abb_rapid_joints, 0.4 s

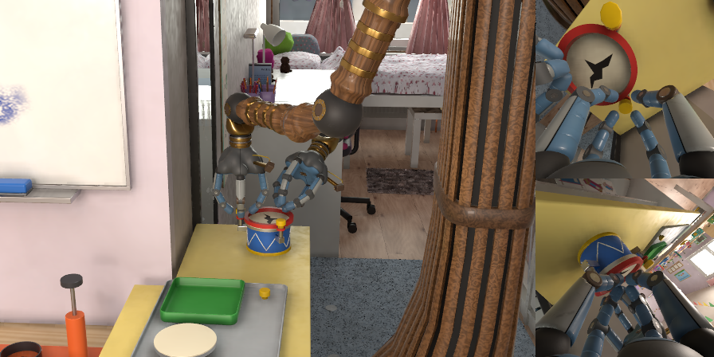R joints -93 -52 23 94 28 10 -2, 384 -120 120, 42 72 -56, 29 48 83, 12, tips 0 -16 179, 16 0 178, 0 15 179, -16 0 178. L joints 2 17 -56 75 14 -86 -30, 502 -85 114, 0 0 -100, -14 99 0, 39, tips 0 30 179, 29 0 179, 0 -29 179, -29 0 178. Torso joints 670. Camera 209 1738 829, 11 -94 -32, -99 -12 0
T_ROB_R: MoveAbsJ [-93.1,-51.9,23.0,93.5,28.5,10.0,-2.4], vmax, fine, tool0;
T_ROB_R: g_MoveTo 11.6;
T_ROB_R: Set_thumb [0.0,-15.7,178.9];
T_ROB_R: Set_index [15.8,-0.5,178.3];
T_ROB_R: Set_middle [0.2,15.5,178.8];
T_ROB_R: Set_ring [-15.6,-0.3,178.5];
T_ROB_L: MoveAbsJ [2.1,17.4,-56.0,75.1,14.0,-85.6,-30.3], vmax, fine, tool0;
T_ROB_L: g_MoveTo 39.4;
T_ROB_L: Set_thumb [0.0,29.6,178.8];
T_ROB_L: Set_index [29.2,0.2,178.8];
T_ROB_L: Set_middle [-0.3,-29.4,178.6];
T_ROB_L: Set_ring [-29.2,0.1,178.3];
Set_torso [670.4];

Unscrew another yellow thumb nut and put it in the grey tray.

T_ROB_R: MoveAbsJ [-93.2,-51.8,23.0,93.3,28.5,10.1,-2.4], vmax, fine, tool0;
T_ROB_R: g_MoveTo 17.2;
T_ROB_R: Set_thumb [0.0,-21.4,181.4];
T_ROB_R: Set_index [16.1,-0.5,178.5];
T_ROB_R: Set_middle [0.2,15.8,178.4];
T_ROB_R: Set_ring [-15.9,-0.3,178.7];
T_ROB_L: MoveAbsJ [7.1,21.1,-66.2,74.7,19.0,-84.7,-73.5], vmax, fine, tool0;
T_ROB_L: g_MoveTo 39.5;
T_ROB_L: Set_thumb [0.0,29.1,179.0];
T_ROB_L: Set_index [28.9,0.2,178.9];
T_ROB_L: Set_middle [-0.3,-29.1,178.7];
T_ROB_L: Set_ring [-29.3,0.1,178.4];
